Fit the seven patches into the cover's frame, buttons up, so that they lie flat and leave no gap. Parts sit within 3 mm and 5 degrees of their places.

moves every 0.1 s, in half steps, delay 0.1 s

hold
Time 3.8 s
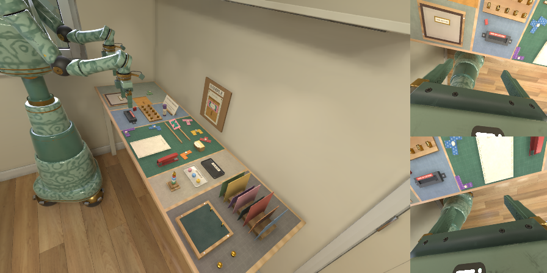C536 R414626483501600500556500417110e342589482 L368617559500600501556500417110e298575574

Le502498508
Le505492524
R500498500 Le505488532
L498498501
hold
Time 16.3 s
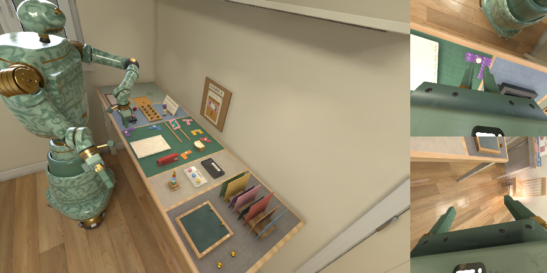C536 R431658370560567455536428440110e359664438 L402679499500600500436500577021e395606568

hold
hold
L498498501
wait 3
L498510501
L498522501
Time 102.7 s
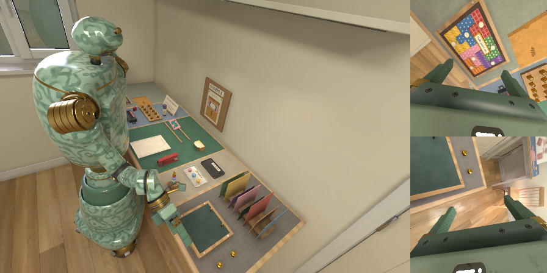C536 R505657326559567455535428440110e433664394 L351662603500600500599500483109e337562549

hold
hold
hold
hold
hold
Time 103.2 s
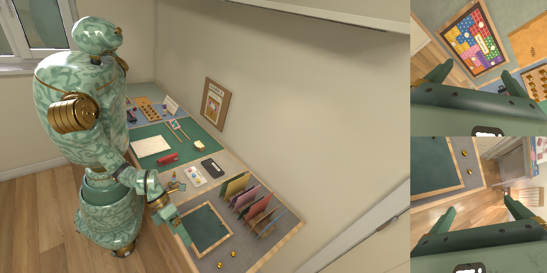C536 R505657326559567455535428440110e433664394 L351662603500600500599500483109e337562549

hold
hold
hold
hold
hold
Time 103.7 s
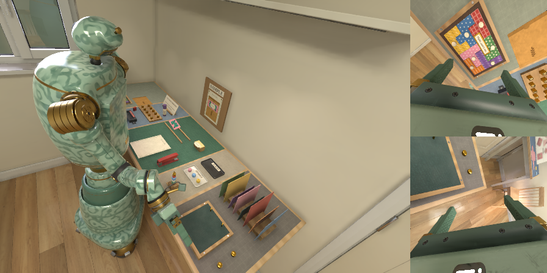C536 R505657326559567455535428440110e433664394 L351662603500600500599500483109e337562549

done
